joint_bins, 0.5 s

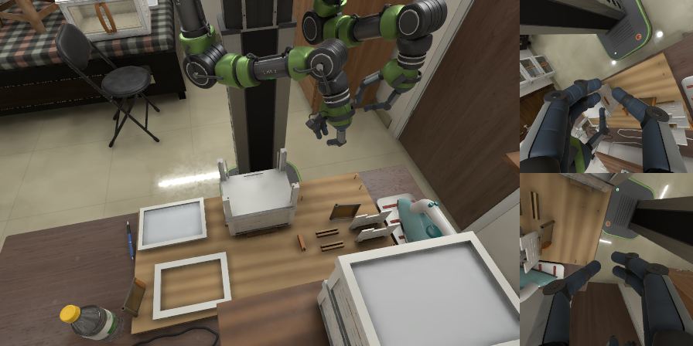R joints -52 1 112 -10 -84 -149, 329 109 265, -21 3 -98, -91 -37 18, 15, tips 0 -17 145, 12 15 147, -12 15 147. L joints 17 -21 142 0 -109 -145, 277 231 322, -23 -46 -86, 59 64 -50, 15, tips 0 16 146, 12 -15 146, -12 -15 146. Torso joints 789. Base. Camera 833 -183 842, -59 12 -80, 21 98 -1

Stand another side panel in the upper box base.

129 127 129 129 128 127 31 128 128 128 128 128 128 128 128 128 126 128 129 127 128 130 30 128 128 128 128 128 128 128 128 128 128 127 195 128
